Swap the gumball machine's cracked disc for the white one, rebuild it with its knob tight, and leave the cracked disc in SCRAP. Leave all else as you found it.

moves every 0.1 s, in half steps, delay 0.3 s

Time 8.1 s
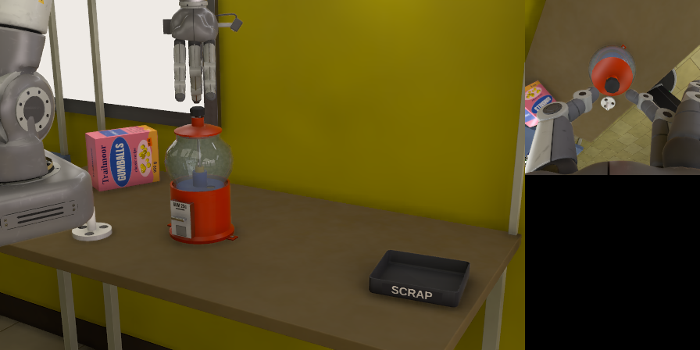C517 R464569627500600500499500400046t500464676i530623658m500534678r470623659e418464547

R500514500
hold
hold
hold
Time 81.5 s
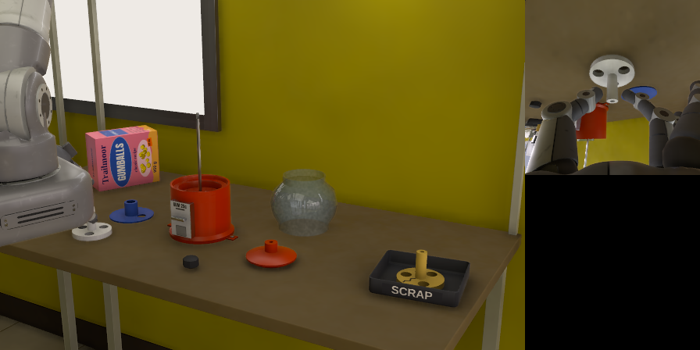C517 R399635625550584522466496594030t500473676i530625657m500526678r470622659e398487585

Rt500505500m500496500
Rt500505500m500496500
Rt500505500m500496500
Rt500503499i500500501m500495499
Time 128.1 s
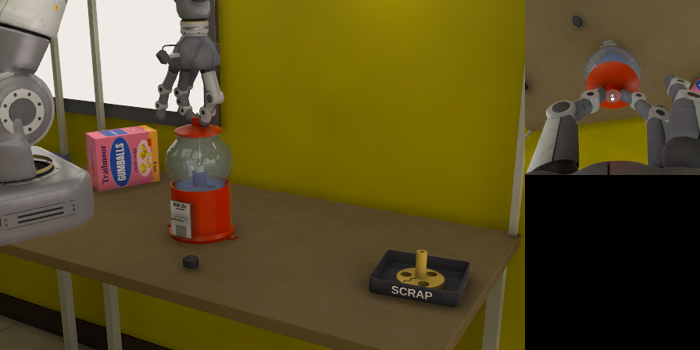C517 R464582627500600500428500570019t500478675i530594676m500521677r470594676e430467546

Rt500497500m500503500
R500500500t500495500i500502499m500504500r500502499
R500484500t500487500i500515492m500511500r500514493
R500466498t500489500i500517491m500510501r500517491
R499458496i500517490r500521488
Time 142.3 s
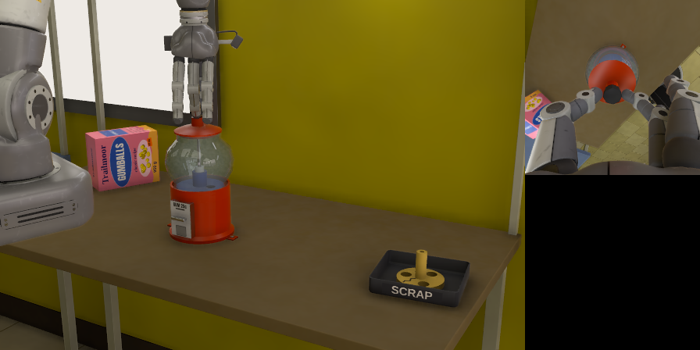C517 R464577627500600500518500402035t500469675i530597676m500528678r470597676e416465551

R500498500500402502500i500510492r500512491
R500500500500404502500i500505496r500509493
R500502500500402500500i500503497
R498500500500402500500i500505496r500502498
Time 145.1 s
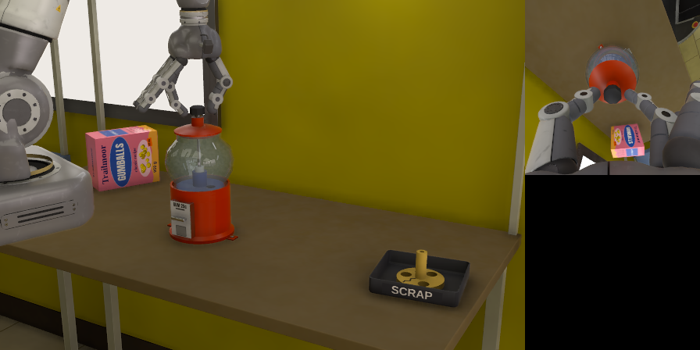C517 R464576627500600500406500466042t500467676i530625657m500531678r470622659e432466543

R500498502500500500500t500511500m500488500
Rt500511500m500488500r500503497
Rt500501499m500496498
Rt500508496i500496503m500483493r500501499
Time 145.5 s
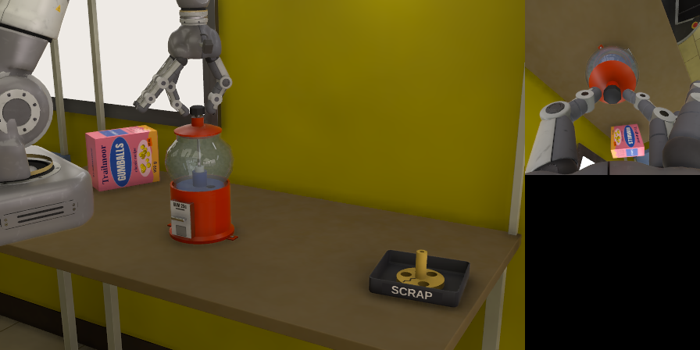C517 R464576627500600500406500466029t500472676i530625657m500525679r470621660e432466543

R500500500500504500500t500516493i500493506m500472487r500497502
R500500500500536500500t500520492i500493506m500468485r500494505
R500498500500576500500i500492506r500493505
R500498500500598500500t500520493i500492506m500468486r500495504
R500498500500602500500i500492506r500496503
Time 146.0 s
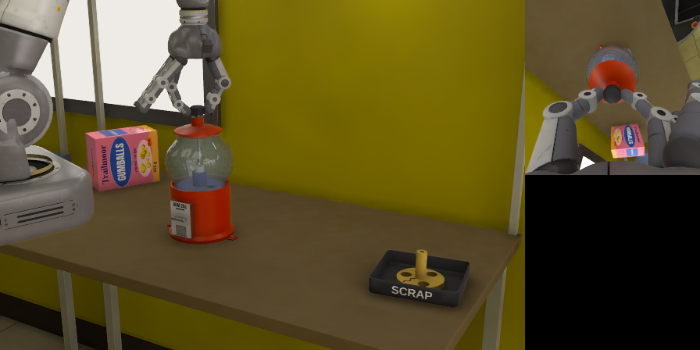C517 R464577627500600500404500471026t500474675i530620661m500523678r470617664e432466543

R500498500500602500500i500492505r500494504
R500498500500604500500i500492505r500497502
R500498500500602500500i500492505
R500498500500598500500i500492505r500498501
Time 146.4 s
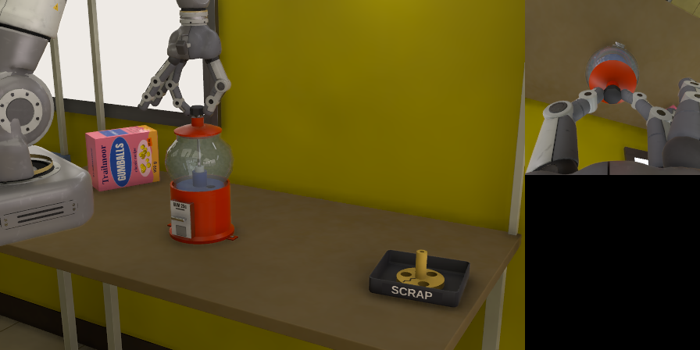C517 R464577627500600499410500543025t500474675i530611668m500523678r470611668e429466545

R500498500500596500500
R502498500500598498500
R500498500502598498500i500499500r500497501
R500498500502596500500
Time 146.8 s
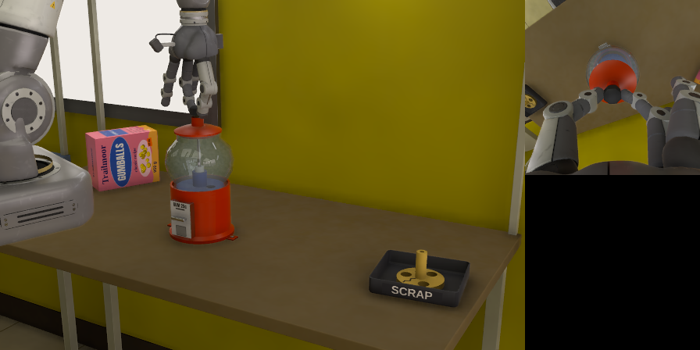C517 R464577627500600499465501594025t500474675i530602674m500523678r470607671e426465546

R500498500500598500500r500496502
R500498500500598500500i500498501r500494503
R500498498500596500500
R500498498500596500500
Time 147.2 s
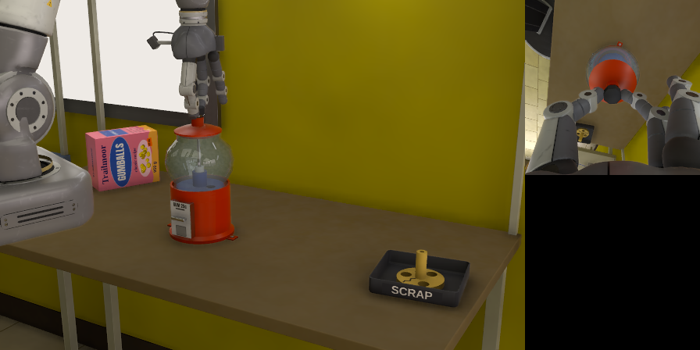C517 R464577627500600500539500592025t500474675i530599675m500523678r470603673e424465547

R500498500500598498500i500498501r500497501
R500498498500598498500
R500498498502598500500r500497501
R500498500502598500500
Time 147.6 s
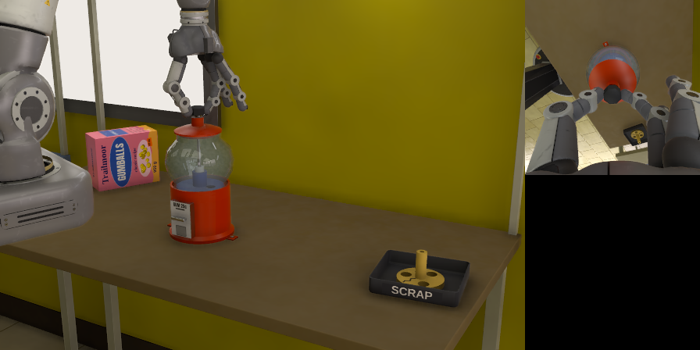C517 R464577627500600499591501541025t500474675i530597676m500523678r470598675e421465549

R500498500500596498500
R500498500500596498500
R500498500500598500500
R500498500500600500500
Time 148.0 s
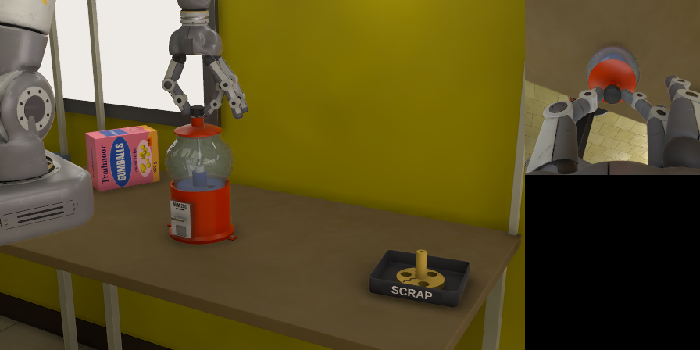C517 R464577627500600500594500467025t500474675i530596676m500523678r470595676e419465550

R500498500500600500500
R500498500500602500500
R500498500498602500500
R500498500498602500500
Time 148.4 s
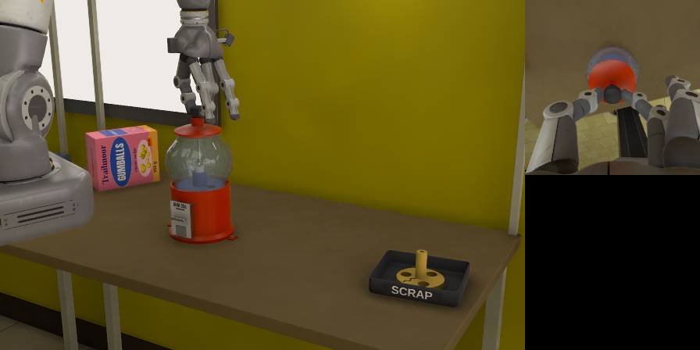C517 R464577627500600500546500411025t500474675i530596676m500523678r470595676e416465551

R500498500500596498500
R500498500500558498500
R500498500500520500500
hold
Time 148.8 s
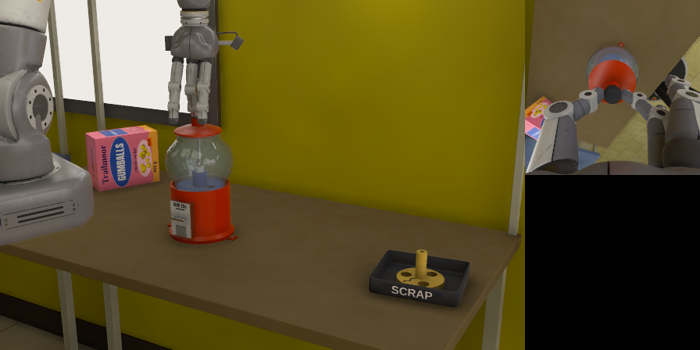C517 R464577627500600500469500405025t500474675i530596676m500523678r470594676e414465553

hold
hold
hold
hold
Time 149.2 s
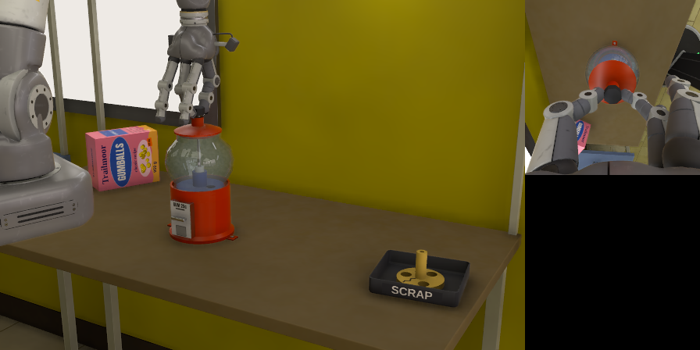C517 R464577627500600500453500412025t500474675i530596676m500523678r470594676e413465553

R500496500
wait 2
R500496500500498500500t500510497m500483494
R500496500500494500500t500499500m500499500
R500496500500482500500t500498500m500501500
R500496500500468500500t500497500m500502500
R500496500498440500500t500497499m500503499
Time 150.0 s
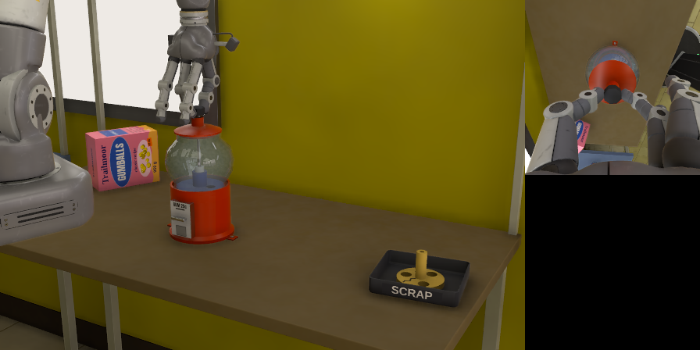C517 R464577627500600500455500411027t500474675i530596676m500524679r470594676e413465553

R500498498498412500500t500494500i500508496m500506499r500509496
R500500500500400502500t500496500i500516490m500506499r500517491
R498500500500398502500i500517490m500504500r500520488
R500500498500398500500i500516489m500501500r500516489
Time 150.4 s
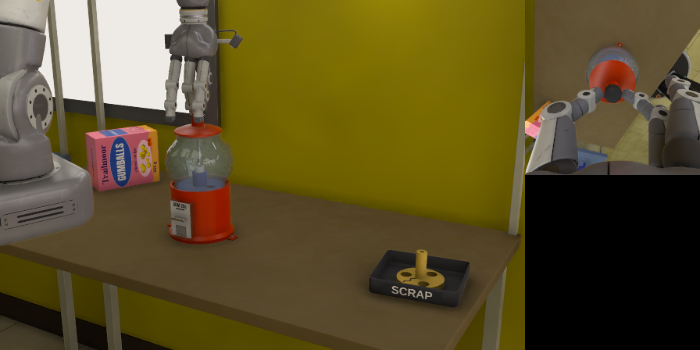C517 R464576627501600500499500400035t500470675i530598676m500528678r470596676e415465552

R500500498500400500500i500514490r500514489
R500500500500402500500i500510492r500510492
R500500500500404500500r500507495
R498500500500404502500t500499500i500503497
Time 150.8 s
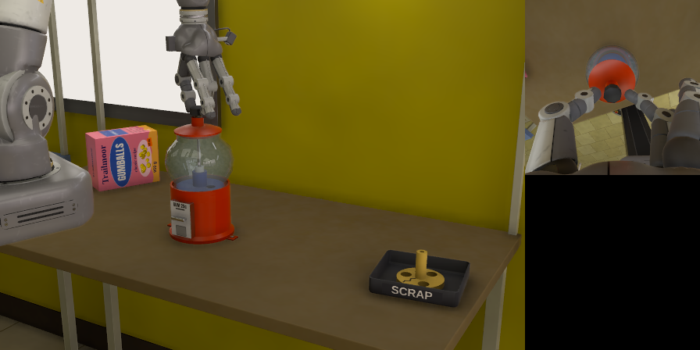C517 R464576627500600500570499428041t500468675i530618663m500532678r470617663e417465550

R500500500500402502500r500501499
R500500500500402500500
R500500500500404500500
R500498500500404500500r500501499
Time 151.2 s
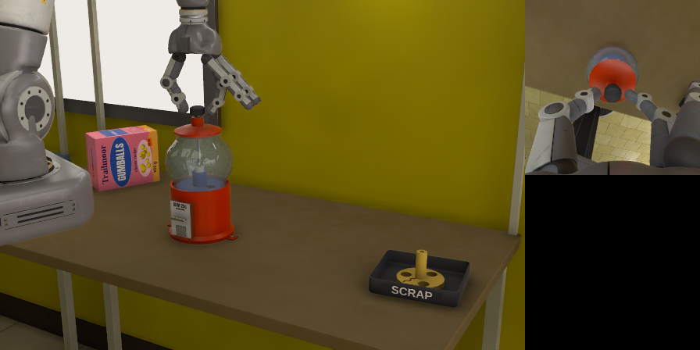C517 R464576627500600500600500495041t500467675i530624658m500532678r470624657e420465549

R500500500500402500500
R500500498500402500500
R500500498500402500500
R502498500500404500500
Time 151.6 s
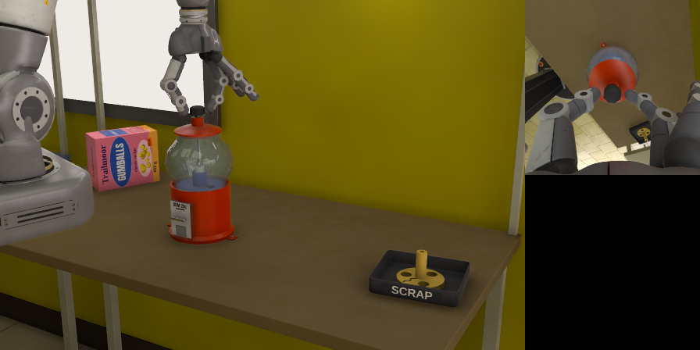C517 R464576627500600500576500565042t500467675i530624657m500532678r470624657e422465548

R502500500500404500500
R500500500500402502500
R500500500498402500500
R500500500500404500500
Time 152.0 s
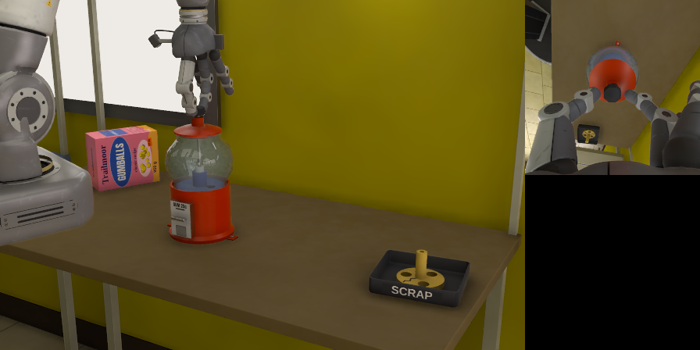C517 R464576627500600500511500599042t500467675i530624657m500532678r470625657e424465546

R498500500500404500500
R500500498500402500500
R500500500500402500500
R500500500500402500500
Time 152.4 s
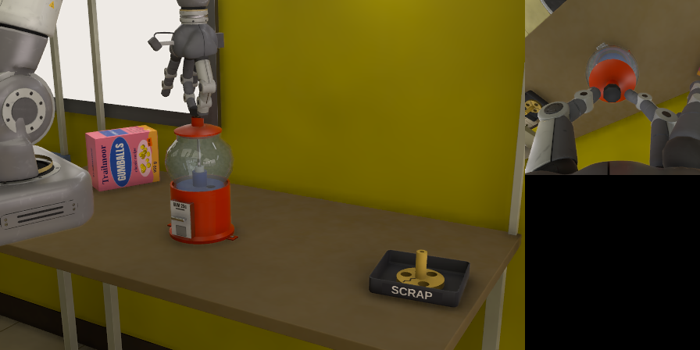C517 R464576627500600500440500580042t500467675i530624657m500532678r470625657e427465545

R500500500498400500500
R500500500498398500500
R500500500500400500500
R500500500500434500500
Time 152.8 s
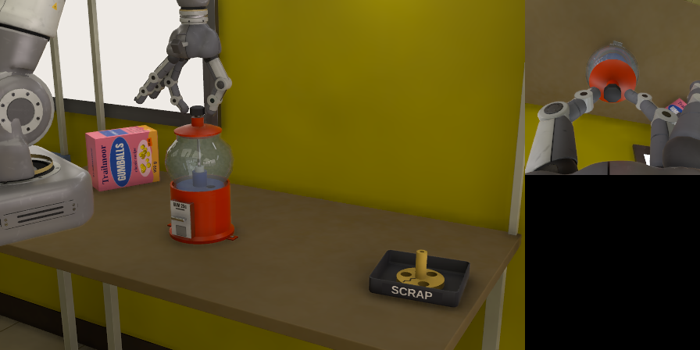C517 R464576627500600500401500516042t500467675i530624657m500532678r470625657e430466544

R500500500500476500500
R500500500500496500500
hold
Rt500501500m500498500
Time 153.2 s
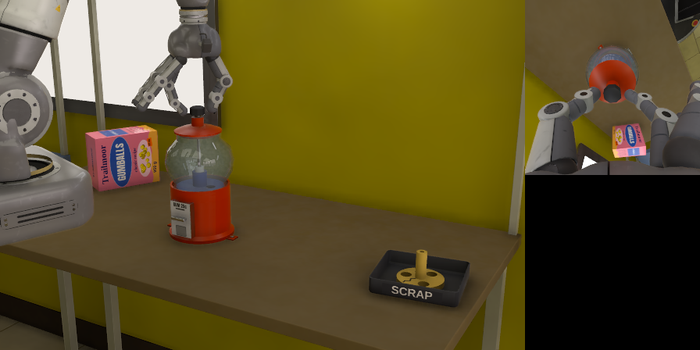C517 R464576627500600500406500467042t500467675i530624657m500532678r470625657e432466543

R502500500500500500500t500510500m500489500
R502502500t500511500m500488500
Rt500511500m500488500
Rt500500499m500497499
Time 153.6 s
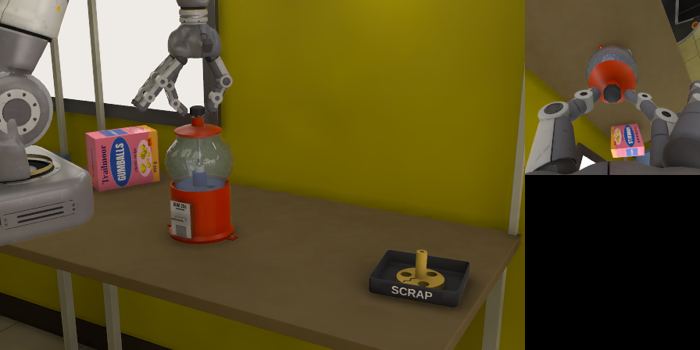C517 R464576627500600500406500466037t500469675i530624657m500529678r470625657e432466543

Rt500507497i500495504m500484494r500495504
R500502500500504500500t500515494i500493506m500473488r500493506
R500500500500536500500t500519493i500492506m500469486r500493506
R500500500500576500500t500520493i500492506m500468486r500492506
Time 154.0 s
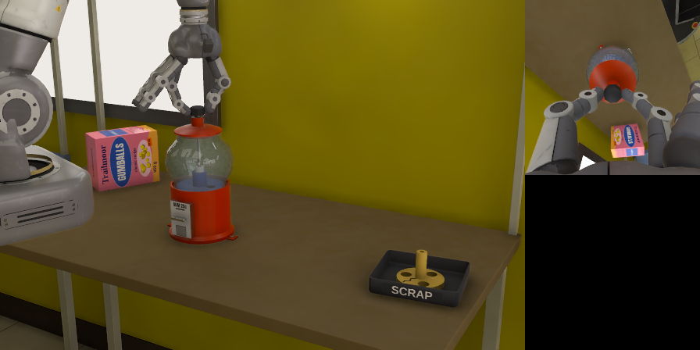C517 R464576627500600500406500466028t500473675i530624658m500525678r470624657e432466543

R500500500500598500500i500492506r500492506
R500498500500602500500i500492505r500492506
R500500500500602500500i500492505r500492505
R500500500500604500500i500492505r500492505
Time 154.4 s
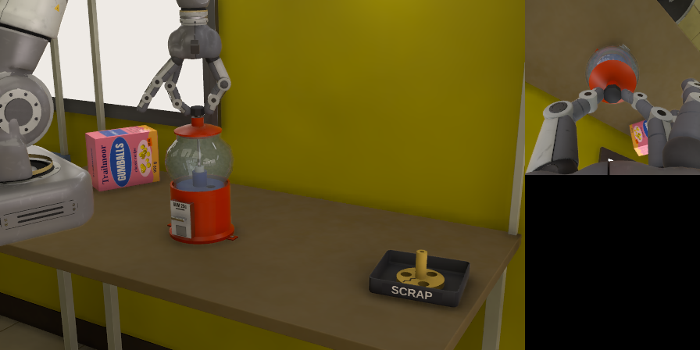C517 R464576627500600500401500515026t500474675i530614665m500523678r470614665e430466544

R500498500500602500500i500492505r500492505
R500500500500598500500i500492504r500492505
R500500500502598500500i500491504r500492504
R500500500500598500500
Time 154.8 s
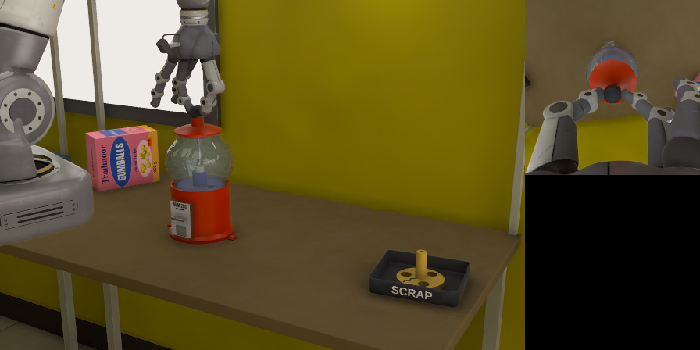C517 R464576627500600499441501581026t500474675i530604671m500523678r470605671e427465545

R500500500500596500500
R500500500500596498500i500498502r500497501
R500500500500598498500
R502500500500598500500
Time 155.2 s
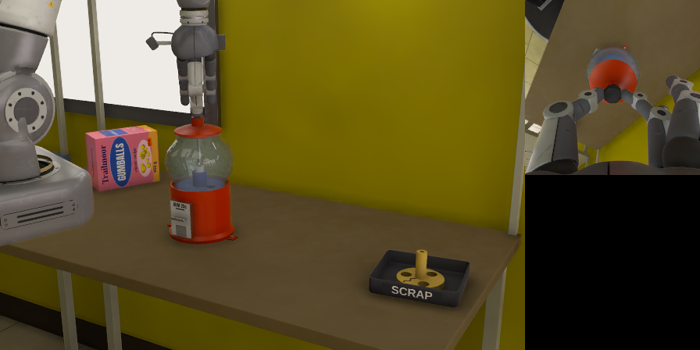C517 R464577627500600499512501599026t500474675i530596675m500523678r470597675e425465547

R502500500502598500500
R500500500502596500500
R500500500500596500500
R500500500500598500500
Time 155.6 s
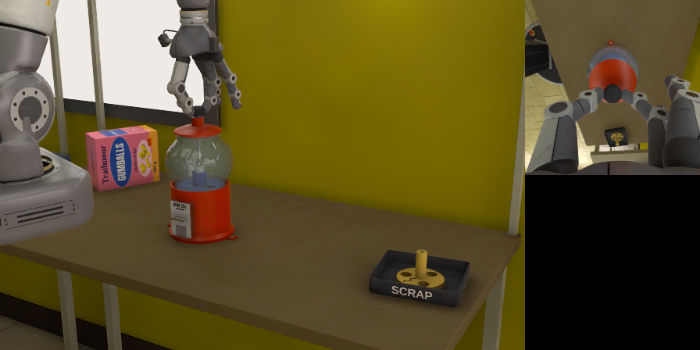C517 R464577627500600500577500564026t500474675i530595676m500523678r470595676e422465548

R500500500500598498500
R500500500500596498500
R500500500500596500500
R500500500500598500500
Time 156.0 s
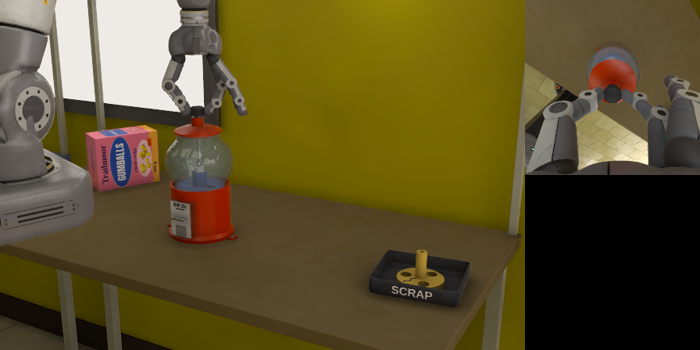C517 R464577627500600500600500495026t500474675i530595677m500523678r470595676e420465549

R500500500500598500500
R500500500500600498500
R500500500500602500500
R500500500500602500500
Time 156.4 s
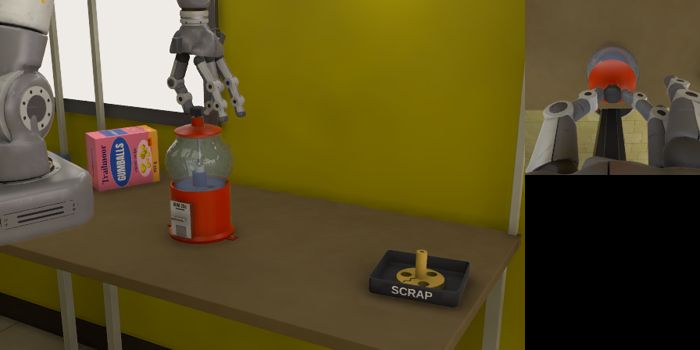C517 R464577627500600500569500428026t500474675i530595677m500523678r470595676e418465551

R500500500498602500500
R500500500498602500500
R500500500500594500500
R500500500500558498500
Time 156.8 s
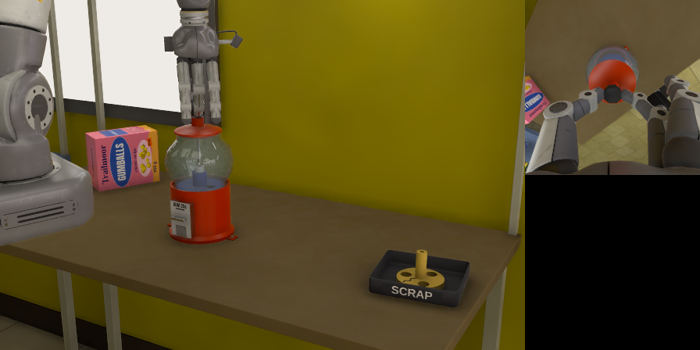C517 R464577627500600500498500400026t500474675i530595677m500523678r470595676e415465552

R500500500500520500500
hold
hold
hold
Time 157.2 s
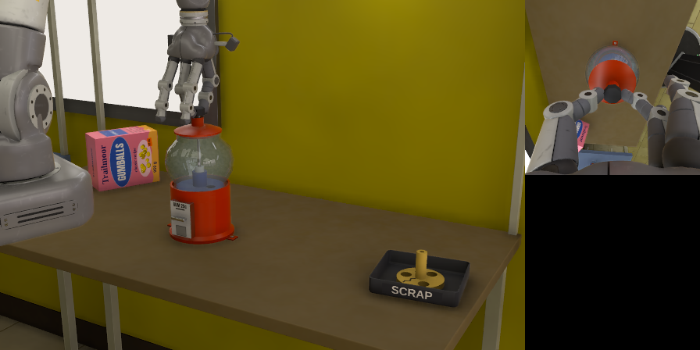C517 R464577627500600500453500412026t500474675i530595677m500523678r470595676e413465553

hold
hold
R500502500
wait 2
R500502500498498500500t500510497m500484495
R500500500498494500500t500501500m500499500
R500500500500484500500t500498500m500501500
R500502498500468500500t500497500m500502500
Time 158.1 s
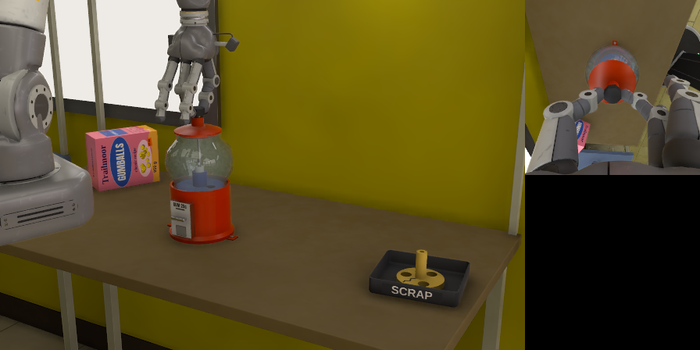C517 R464577627500600500454500411026t500474675i530595677m500523678r470595676e413465553

R500502498500438500500t500496500m500503500
R500500500500412500500t500495500i500508496m500506500r500508496
R500498500500400500500t500494500i500517491m500505500r500516491
R500498500500398500500t500497500i500521487r500517491
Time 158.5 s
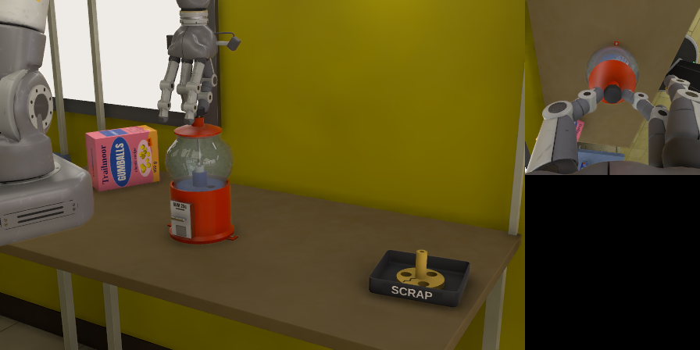C517 R464577627500600500473500404031t500471675i530595677m500526678r470595676e414465553

R500500500500398500500i500519487r500516490
R500500500500398500500i500513489r500513490
R500500500500400502500i500509493r500511491
R500500500500402502500
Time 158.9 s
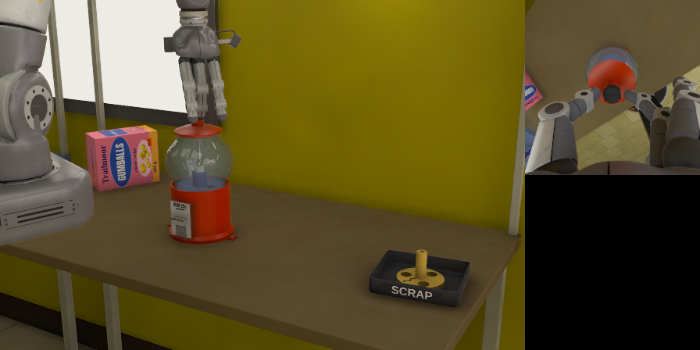C517 R464577627500600500546500411041t500467676i530612667m500531678r470611668e417465551

R500500500500402500500i500505496r500505496
R500498500500402500500
R500498500500402500500
R502500500500404500500
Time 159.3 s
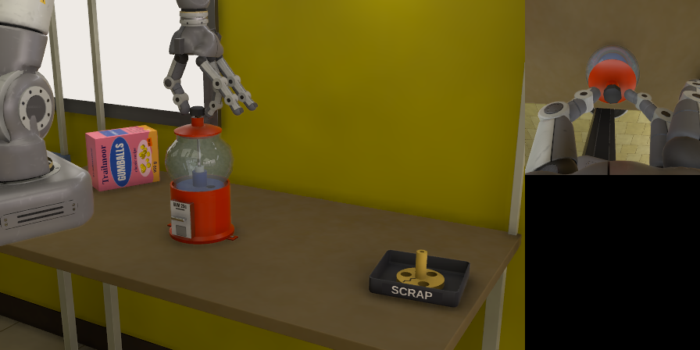C517 R464577627500600500595500469041t500467676i530621660m500531678r470623658e419465550

R500500498500404500500
R500500498500402502500
R500500500500402500500
R500500500500404500500
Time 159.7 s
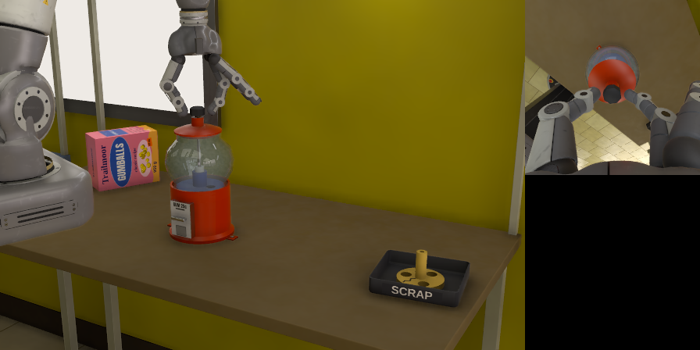C517 R464577627500600500590500543041t500467676i530625657m500531678r470624657e422465548

R500500500500404500500
R500500500500402500500
R500500500500402500500
R500500500498404500500
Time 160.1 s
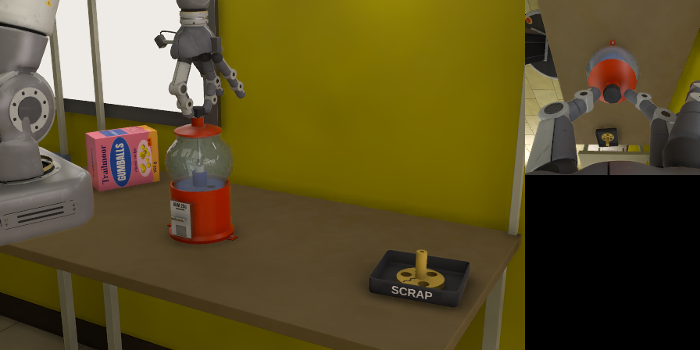C517 R464577627500600500537500593041t500467676i530625657m500531678r470624657e424465547

R502500498498404500500
R500500500500402500500
R500500500500402500500
R500500500500402500500
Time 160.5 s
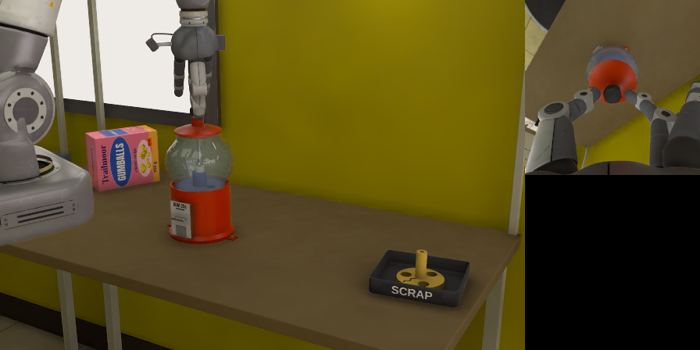C517 R464577627500600500463500593041t500467676i530625657m500531678r470624657e427465546

R500500500500402502500
R500500498500400500500
R500500500500398500500
R500500500500402500500
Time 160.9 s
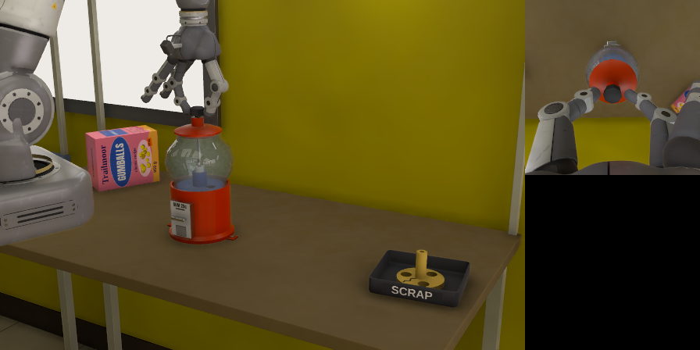C517 R464577627500600500409500542041t500467676i530625657m500531678r470624657e430466544

R500500500500438500500
R500500500
R500500500500498500500
R500500500
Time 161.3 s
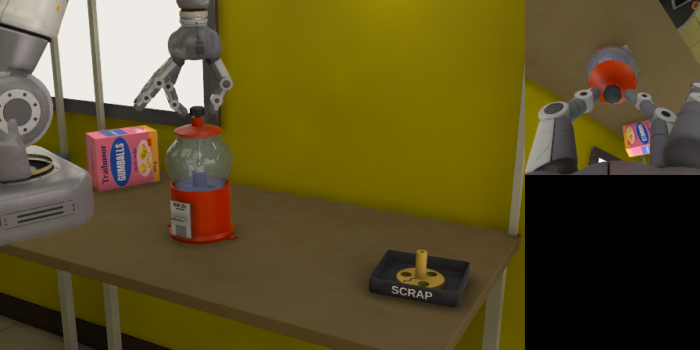C517 R464577627500600500405500470041t500467676i530625657m500531678r470624657e432466543

Rt500503501m500496500
R500498500500500500500t500511501m500488500
Rt500512500m500487500
Rt500509500m500493500
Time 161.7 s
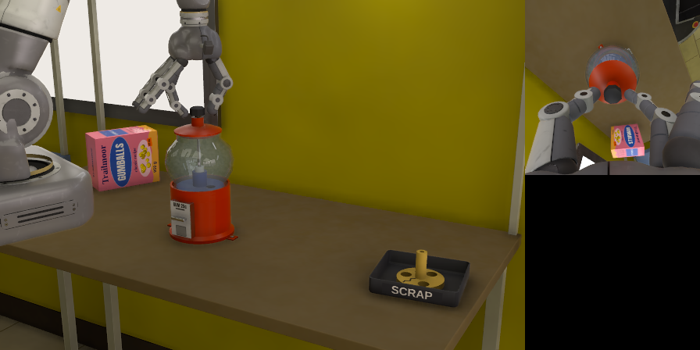C517 R464577627500600500406500466041t500467676i530625657m500531678r470624657e432466543

Rt500505497i500498502m500489495r500498502
Rt500516493i500495504m500472487r500494505
R500500500500506500500t500526487i500493506m500458477r500493506
R500498500500540500500t500528487i500493506m500458477r500492506
R500498500500578500500t500529487i500492506m500456476r500492506
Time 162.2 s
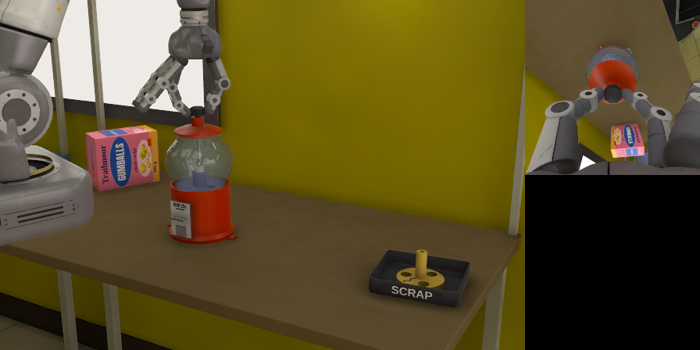C517 R464577627500600500406500466028t500474676i530624658m500524679r470624658e432466543

R500496500500598500500i500492506r500492506
R500496500500602500500i500492506r500492505
R500496500500600500500i500492505r500492505
R500496500500600500500r500492505
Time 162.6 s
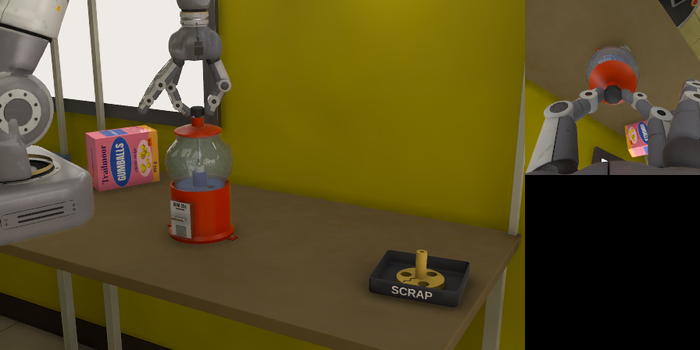C517 R464577627500600500400500506025t500475675i530615665m500523678r470614665e430466544

R500496500500600500500i500497502r500492505
R500496500500600500500i500495503r500492505
R500496500500600498500r500493504
R500496500500602498500i500497501
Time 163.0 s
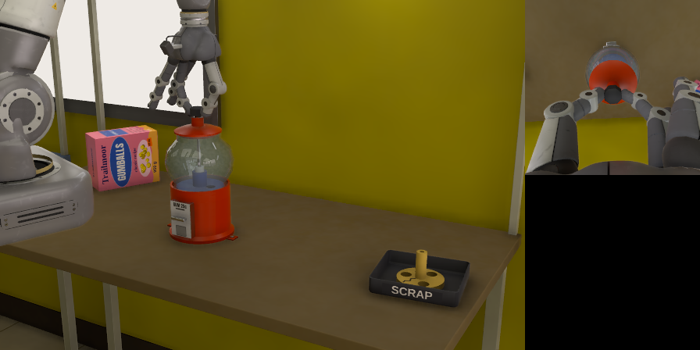C517 R464577627500600500433500575025t500475675i530606671m500523678r470605671e427466545

R500496500500602500500i500499501r500498501
R502496500500600500500i500498501
R502496500500600500500
R500496500502602500500i500501499r500499500
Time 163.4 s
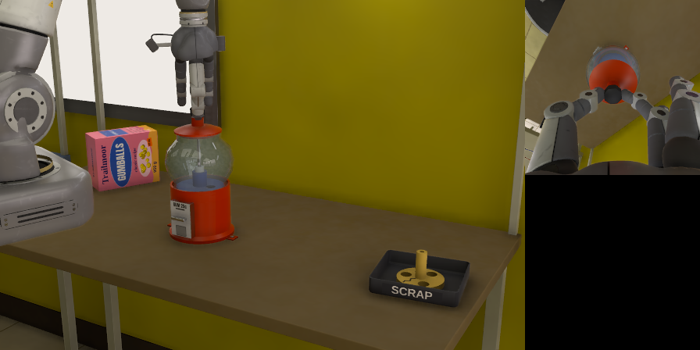C517 R464577627500600500505500600025t500475675i530602673m500523678r470597676e425465547

R502496500500602498500i500500499
R502496500500600498500i500499500r500499500
R502498500500600500500i500497501r500498500
R502496500500600500500i500495502
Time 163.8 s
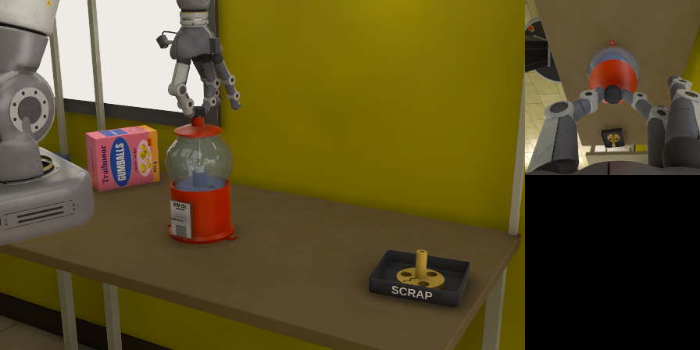C517 R464577627500600500574500567025t500475675i530601674m500523678r470596676e422465548

R502496500500598500500
R502498498500586498500
R502496498500572498500
R502496498500564500500
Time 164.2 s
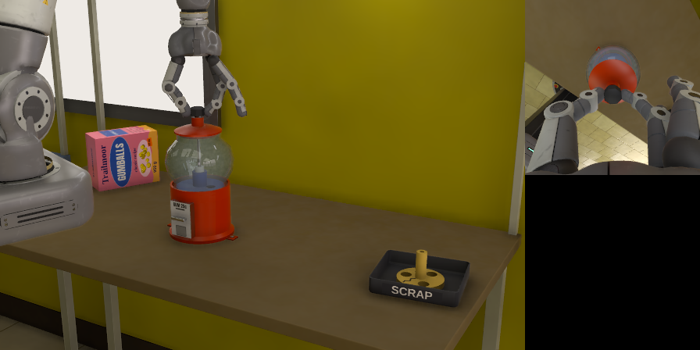C517 R464577627500600499600500497025t500475675i530597675m500523678r470594676e420465550

R502496498500564500500
R500496498500564500500
R500496498500564500500
R500496498500564500500
